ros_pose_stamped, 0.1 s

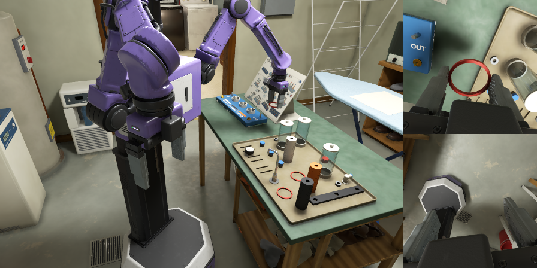R 419 -383 416, 0 0 -100, 0 -100 0, 94. L 316 542 176, 0 0 -100, 87 -50 0, 59. Base. Camera 723 -674 736, -50 70 -51, 82 58 -1
right_pose: {position: {x: 0.4189, y: -0.3834, z: 0.4158}, orientation: {x: -1.000, y: 0.000, z: 0.000, w: 0.000}}
right_gripper: {position: 0.0940}
left_pose: {position: {x: 0.3156, y: 0.5421, z: 0.1765}, orientation: {x: 0.865, y: 0.502, z: 0.001, w: 0.002}}
left_gripper: {position: 0.0586}
base: {forward: 0.0000, left: 0.0000, turn_left: 0.000}

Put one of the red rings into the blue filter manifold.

right_pose: {position: {x: 0.4189, y: -0.3834, z: 0.4160}, orientation: {x: -1.000, y: 0.000, z: 0.000, w: 0.000}}
left_pose: {position: {x: 0.2541, y: 0.5804, z: 0.1623}, orientation: {x: 0.863, y: 0.505, z: 0.001, w: -0.002}}
left_gripper: {position: 0.0487}
